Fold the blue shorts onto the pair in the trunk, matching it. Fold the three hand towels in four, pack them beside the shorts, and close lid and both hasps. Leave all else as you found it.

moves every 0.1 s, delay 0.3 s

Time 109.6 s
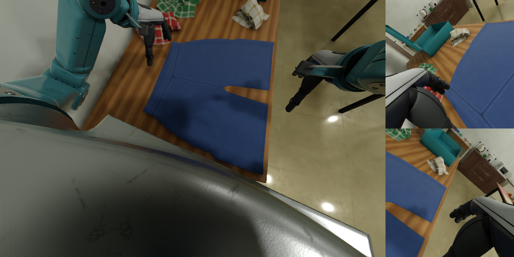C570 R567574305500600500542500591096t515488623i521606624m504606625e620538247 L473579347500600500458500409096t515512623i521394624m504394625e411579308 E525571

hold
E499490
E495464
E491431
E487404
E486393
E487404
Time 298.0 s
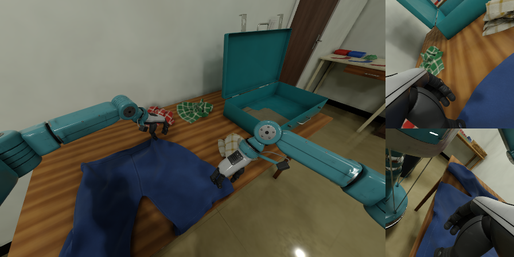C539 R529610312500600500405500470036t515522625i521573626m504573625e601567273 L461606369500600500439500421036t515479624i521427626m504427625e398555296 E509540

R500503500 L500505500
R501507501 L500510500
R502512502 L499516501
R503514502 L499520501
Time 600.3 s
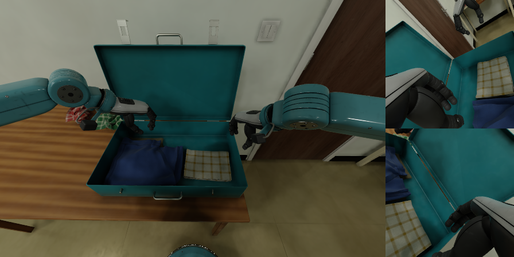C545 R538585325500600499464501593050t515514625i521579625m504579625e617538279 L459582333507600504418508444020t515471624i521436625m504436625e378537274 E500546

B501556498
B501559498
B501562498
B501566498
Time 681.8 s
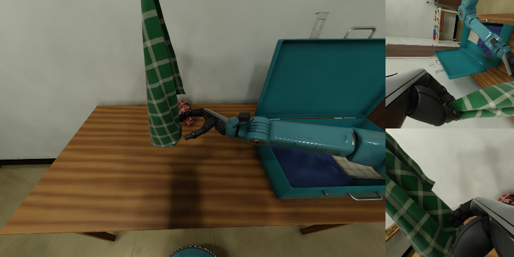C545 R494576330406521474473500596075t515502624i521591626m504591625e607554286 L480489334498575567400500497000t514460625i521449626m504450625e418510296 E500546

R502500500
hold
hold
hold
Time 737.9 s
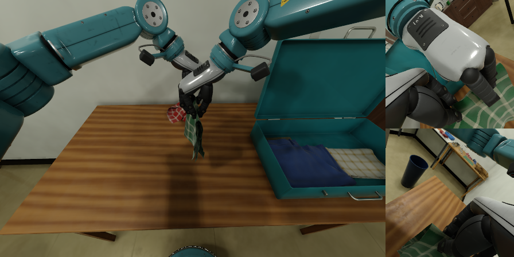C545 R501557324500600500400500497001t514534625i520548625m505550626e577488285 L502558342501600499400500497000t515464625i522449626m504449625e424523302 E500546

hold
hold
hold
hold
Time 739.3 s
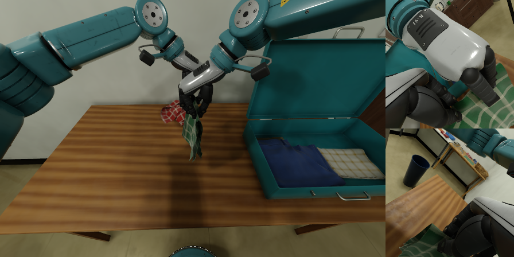C545 R501557324500600500400500497001t514534625i520548625m505550626e576488284 L502558342501600499400501497000t515464625i522449626m504449625e422523301 E500546

B500446500
B500442500
B500438501
B499435501
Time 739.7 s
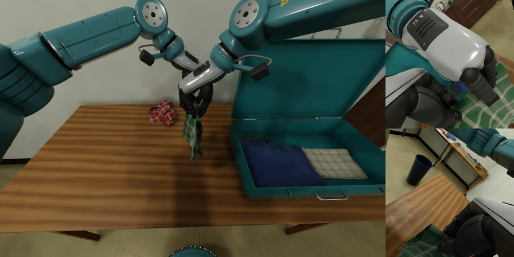C545 R501557324500600500400500497001t514534625i520548625m505550626e575488285 L502558342501600500400501497000t515464625i522449626m504449625e421523302 E500546

B499432501
B500430500
B500428500
B499428500
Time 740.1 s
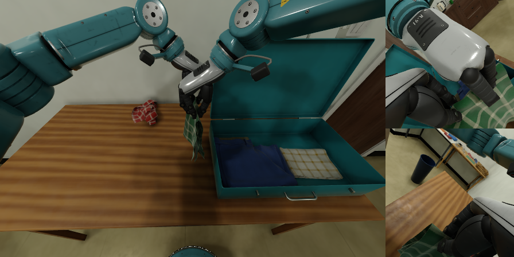C545 R501558324500600500400500497001t514534625i520548625m505550626e574488284 L502558342501600499400501497000t515464625i522449626m504449625e420523302 E500546

B499427501
B500427501
B500427501
B499428500
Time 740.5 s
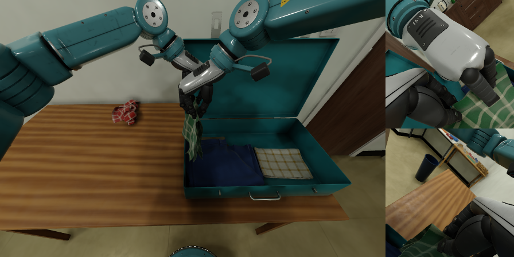C545 R501558324500600500400500497001t514534625i520548625m505550626e573488284 L502558342501600499400500497000t515464625i522449626m504449625e419523301 E500546

B499430500
B500432500
B500435501
B500438501
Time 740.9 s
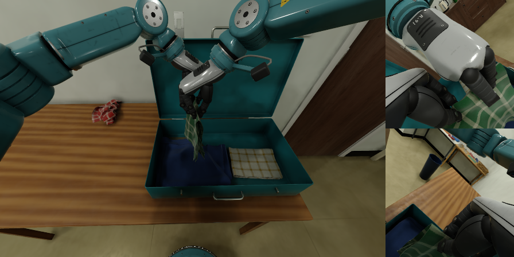C545 R501558324500600500400500497001t514534625i520548625m505550626e573488284 L502558342500600499400500497000t515464625i522449626m504449625e420523301 E500546

B499441500
B499445500
B500450500
B500455501
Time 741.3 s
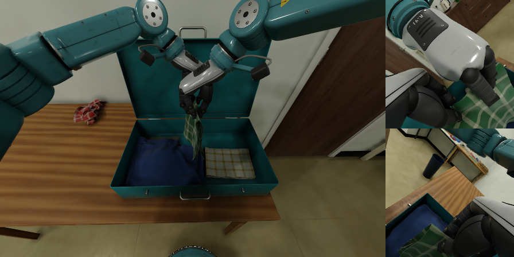C545 R501558324500600500400500497001t514534625i520548625m505550626e574488284 L502558342500600499400500497000t515464625i522449626m504449625e420523301 E500546

B500460501
B500465500
B500470500
B500476500
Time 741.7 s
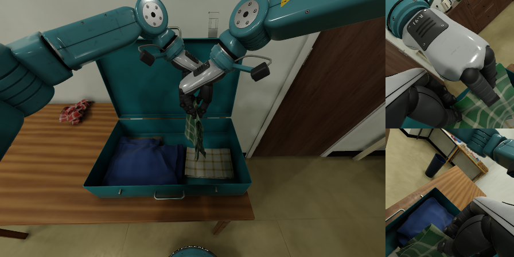C545 R501558324500600500400500497001t514534625i520548625m505550626e575488284 L502558342500600499400500497000t515464625i522449626m504449625e421523301 E500546

B500483500
B500489500
hold
hold
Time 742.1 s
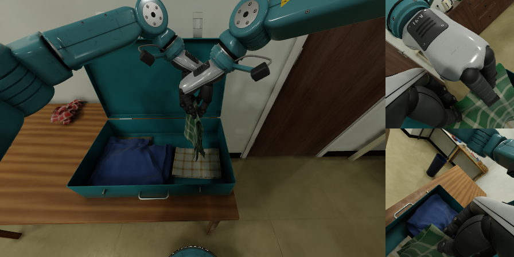C545 R501558324500600500400500497001t514534625i520548625m505550626e576488284 L502558342500600499400500497000t515464625i522449626m504449625e422523301 E500546

hold
hold
hold
hold
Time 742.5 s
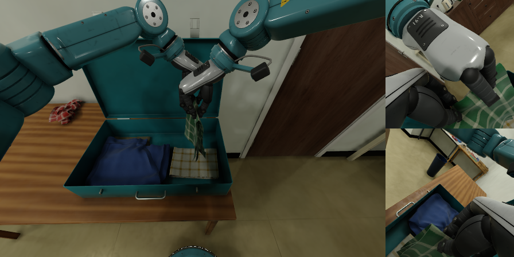C545 R501557324500600500400500497001t514534625i520548625m505550626e578488284 L502558342501600499400500497000t515464625i522449626m504449625e424523301 E500546

hold
R504501500500500499500 L504501500500500499500
R510503500500500497500e505501499 L510502499500500497500
R515505499500500495500e508502499 L516505499500500495500
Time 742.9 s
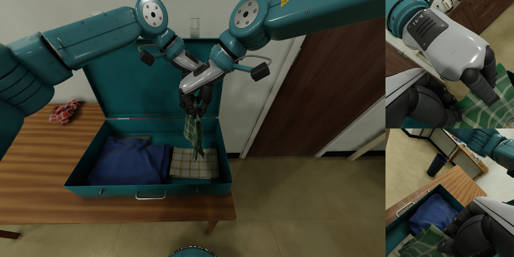C545 R501557324500600500400500497001t514534625i520548625m505550626e577488285 L502558342501600499400501497000t515464625i522449626m504449625e424523301 E500546

R517507499500501494500e509503500 L519507499500500494500
R518509499500501493500e509504500 L519509499501501493500
R518510500500500493500e508505501 L519510499501501493500
R517512500500500492500e506505502 L517513500500500493500
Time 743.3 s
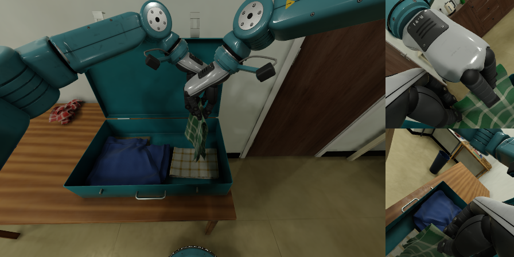C545 R506559324505600500400505497001t514534625i520548625m505550626e579489284 L507559342505600499400505497000t515464625i522449626m504449625e425525302 E500546

R516514500500501492500e502502501 L516514500500500492500
R514516500500501491500e499502502 L514516500501500491500
R512517500501500491500e497504504 L513517500501500491500
R510519500500500491500e494503505 L511519500500500491500
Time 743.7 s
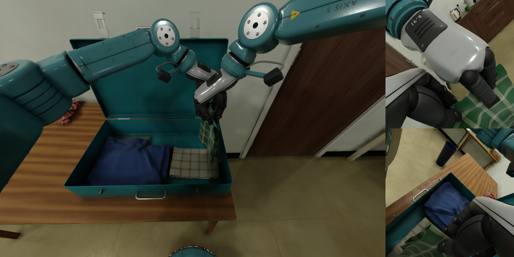C545 R513564324515599500401515498001t514534625i520548625m505550626e583491285 L515564342515599500401515498000t515464625i522449626m504449625e427530303 E500546

R509520500500500491500 L509520500500500491500
R506518500500500492500 L506519500500500492500
R504517500500500493500e492504505 L504517500500500493500
R503513500501500495500e497506505 L503513500500500495500
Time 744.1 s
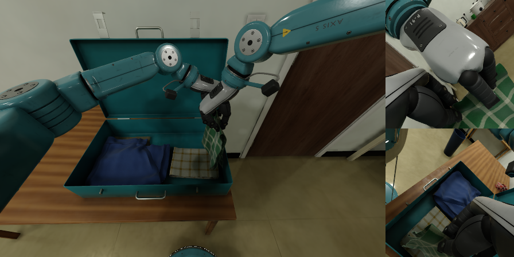C545 R519571324528596500404528498001t514534625i520548625m505550626e582492286 L521571342528596500404528498000t515464625i522449626m504449625e427538303 E500546

R502510500500500496500e498506505 L502510501500500496500
L501505500
hold
R500500500
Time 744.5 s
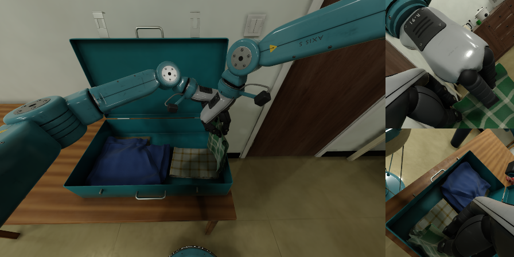C545 R521577324536593501407536498001t514533625i520548625m505550626e578494288 L523577342537593501407537498000t515464625i522449626m504449625e426547302 E500546

hold
hold
hold
hold
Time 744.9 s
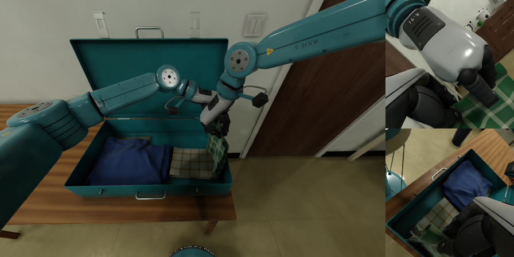C545 R521578324537593500407537498001t514533625i520548625m505550626e578494289 L523578342538593500407538498000t515464625i522449626m504449625e426548302 E500546

hold
hold
hold
hold
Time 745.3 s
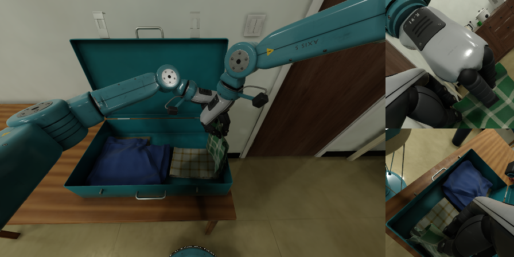C545 R521578324537593500407537498001t514533625i520548625m505550626e578494289 L523578342538593501407538498000t515464625i522449626m504449625e426548302 E500546

hold
R499500500
hold
hold
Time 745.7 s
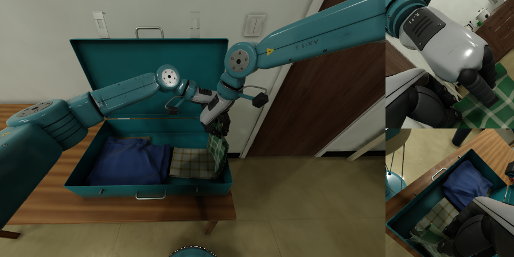C545 R521578324537593500407537498001t514533625i520548625m505550626e578494289 L523578342538593501407538498000t515464625i522449626m504449625e426548302 E500546

hold
hold
hold
hold
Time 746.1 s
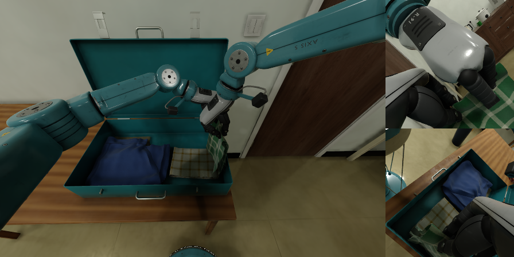C545 R521578324537593500407537498001t514533625i520548625m505550626e578494289 L523578342538593501407538498000t515464625i522449626m504449625e426548302 E500546

hold
hold
hold
hold
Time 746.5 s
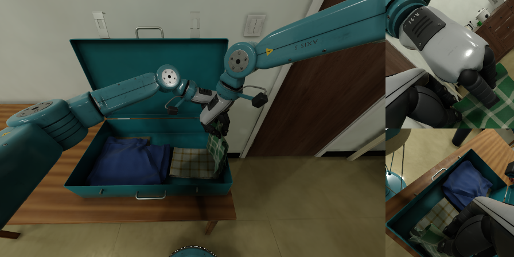C545 R521578324537593500407537498001t514533625i520548625m505550626e578494289 L523578342538593501407538498000t515464625i522449626m504449625e426548302 E500546

R504500500 L503501500
R508502500501500499500 L507502500
R512504500 L512504500500500499500
R513506500500500498500 L513506501
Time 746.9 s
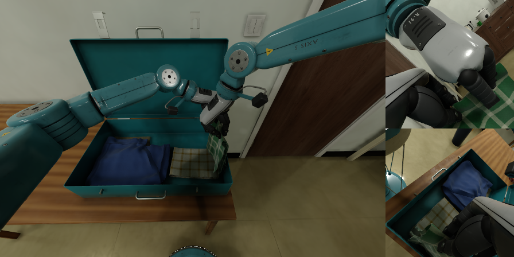C545 R521578324537593500407537498001t514533625i520548625m505550626e578494289 L524578342538593501407538498000t515464625i522449626m504449625e426548302 E500546

R512509501e508507502 L512510500500500498500
R509513500500499498500e508510504 L508513500
R505515500e504510505 L505515500
R500515500e500508505 L500515500501500499500
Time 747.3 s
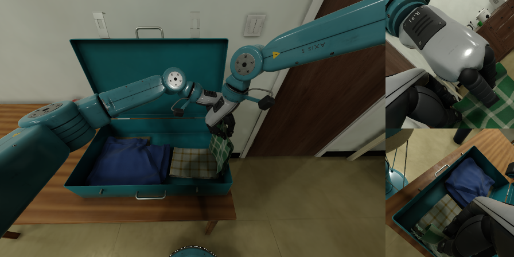C545 R526580324539592501408539499001t514533625i520548625m505550626e580494289 L528580342539592501408539498000t515464625i522449626m504449625e429549303 E500546

R494512500 L493513500
R488508500 L487508500
R484504500 L484504500
R483502499 L484502500
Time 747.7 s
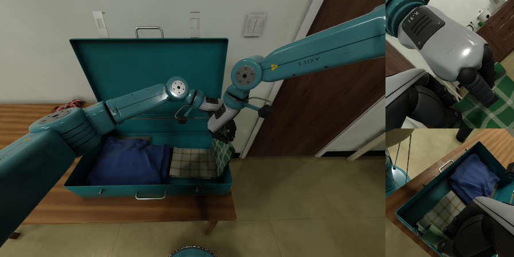C545 R528586324540591501409540498001t514533625i520548625m505550626e582498290 L530586342540591501409540499000t515464625i522449626m504449625e431553302 E500546

R483501499 L484501500
R483501500 L483501500e485498497
R483502500 L483501500
R483502499e489505505 L483501500
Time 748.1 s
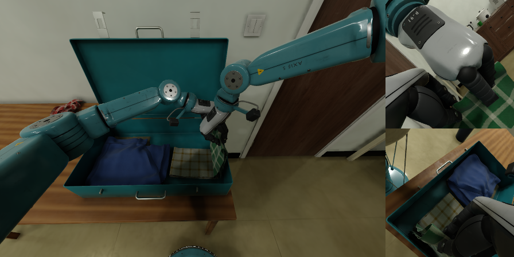C545 R521588324541591501409541498001t514533625i520548625m505550626e577499293 L523588342541591501409541499000t515464625i522449626m504449625e426556301 E500546

R483503499e493509506 L483503499
R484504500e495512507 L484504499
R485506500e496515508 L485506500
R486508500e493511506 L486508500499500501500
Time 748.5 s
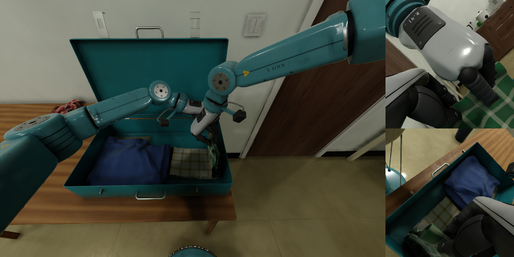C545 R514589324541591501409541498001t514533625i520548625m505550626e571501294 L516589342540591501409540499000t515464625i522449626m504449625e420555299 E500546

R487510500500500501500 L487510500
R487511500 L487512500
R488512499 L488513500
R489513500 L489513500
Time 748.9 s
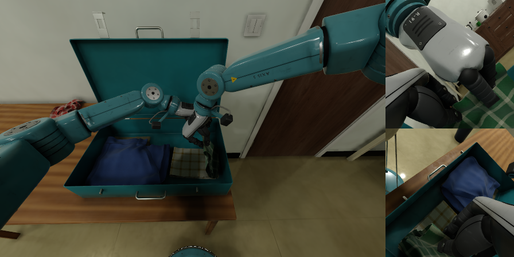C545 R508592324540591501409540498001t514533625i520548625m505550626e568506298 L510592342540592501408540498000t515464625i522449626m504449625e415557297 E500546

R490513500500500501500 L489513500500500501500
R489513500 L489513500
R489513500 L489512500
R489513499 L489513500
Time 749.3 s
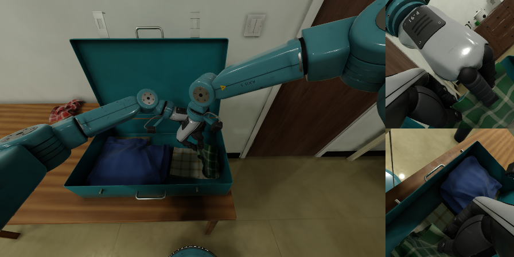C545 R503597324540592501408540498001t514533625i520548625m505550626e563509299 L505597342540592501408540498000t515464625i522449626m504449625e412560295 E500546

R490513500501500501500 L489513500500500501500
R490513500 L489513500
R490513499 L490513500
R489513500 L490513500
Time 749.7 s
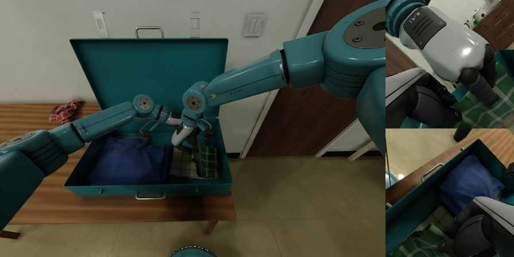C545 R498602323539592501408539498001t514533625i520548625m505550626e559513301 L500602342539592501408539498000t515464625i522449626m504449625e410563293 E500546

R490514500500500501500 L490514499500500501500
R490513500 L490513500e496502497
R490513499e492515503 L490513500
R490513500e497518503 L490513500
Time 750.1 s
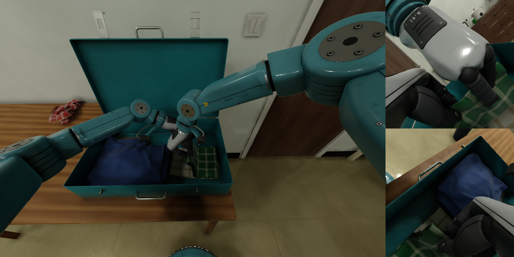C545 R494608323538592502408538498001t514533625i520548625m505550626e554517302 L496608341538592501408538498000t515464625i522449626m504449625e408565291 E500546

R490514499e498520503 L490514500
R490514500e496522503 L490514500
R489513500e495521502 L489513500
R489513500e495520501 L489513500
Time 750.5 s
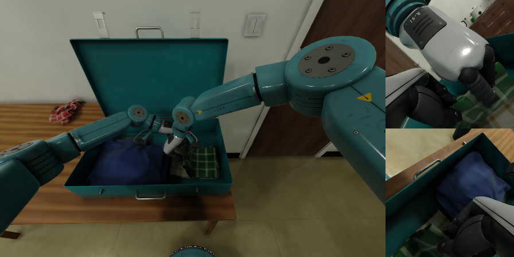C545 R490614323538593501407538498001t514533625i520548625m505550626e551523303 L491614341538593501407538498000t515464625i522449626m504449625e407567290 E500546

R489513500e494520500 L489513500
R489513499e493522500 L489513500
R490511499e494518499 L490511500
R492510500500500501500e495514499 L492510499
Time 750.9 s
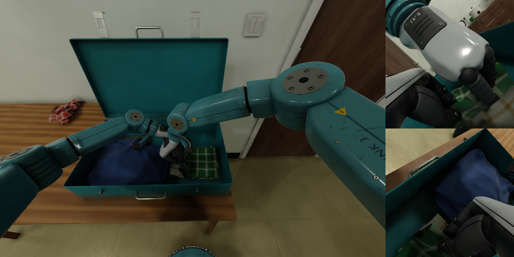C545 R485619323538593501407538498001t514533625i520548625m505550626e549532304 L487619341537593501407537499000t515464625i522449626m504449625e406570288 E500546

R494508500e496511499 L493508500
R495506500e497510499 L495506500
R497503500 L498503500
R499501500
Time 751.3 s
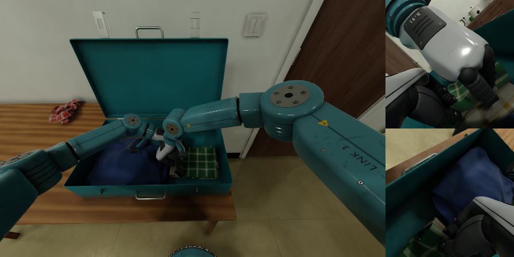C545 R481624323537593501407537498001t514533625i520548625m505550626e547540303 L483624341538593501407538498000t515464625i522449626m504449625e405572286 E500546

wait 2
R499500500 L499500500
R498499500e499505500 L498499500
R496499500e499507499 L496498500
R496498500500501499500e498507499 L496498500
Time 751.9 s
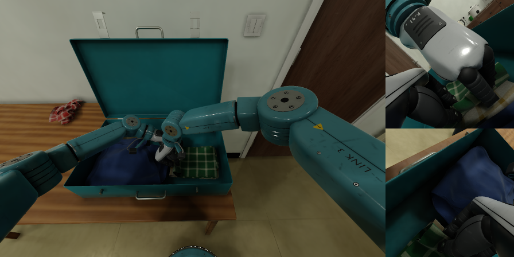C545 R480625323537593501407537498001t514533625i520548625m505550626e546542303 L482625341537593501407537498000t515464625i522449626m504449625e405572286 E500546

R496498500e497505499 L496498500
R496499499e497505499 L496498500
R496499500e498505499 L496498500
Re498505500 L497499500
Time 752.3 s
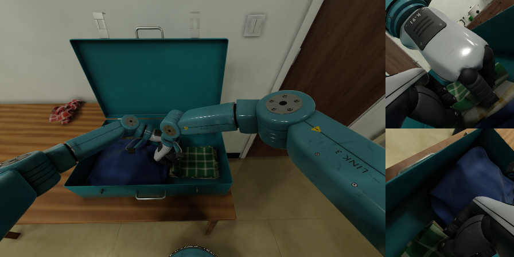C545 R479625323537593501407537498001t514533625i520548625m505550626e545544303 L481625341537593501407537498000t515464625i522449626m504449625e404572286 E500546

R499500500
hold
hold
hold
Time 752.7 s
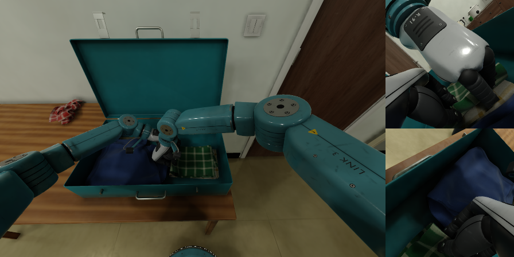C545 R477624323538593501407538499001t514533625i520548625m505550626e545546303 L479624341537593501407537498000t515464625i522449626m504449625e403572285 E500546

Rt502511497i500497499m500499498 Lt500490496i498505498m500501499
Rt502503498i501509502m499506499 Lt500498498i499496500m500494500
Rt501497499i501514501m500511499 Lt500506499i499488500m500488500
Rt501495500i500515501m500512500 Lt500507499i500485500m500487500
Rt500494500m500510500 Lt500508500i500489499
Ri500507499m500505500 Lt500504500m500496500
